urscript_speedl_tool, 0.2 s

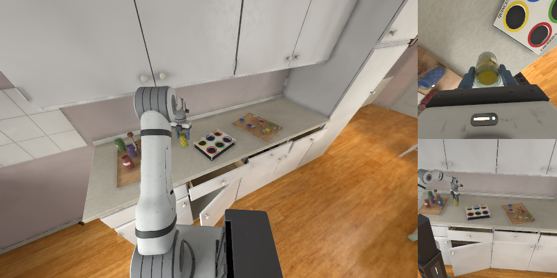R -164 576 682, 0 100 -1, 97 0 -24, 56. Base. Head -87 41. Camera 742, 0 66 76, 100 0 0

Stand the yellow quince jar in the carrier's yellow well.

speedl(in_tool([0.177, 0.168, -0.009, 0.02, 0.03, -0.23]), a=5)
rq_move(146)
set_base([0.000, 0.000, 0.00])
set_head([0.00, 0.00])
